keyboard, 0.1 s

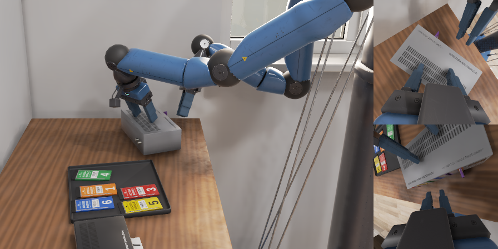R 3 579 1496, -27 85 -45, -24 39 89, 20. L -115 573 1455, 29 89 35, 77 0 -64, 60. Camera 660, 1 38 92, 100 -3 0

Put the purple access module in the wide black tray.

R> a4 f8 w15 i3 q1 j2
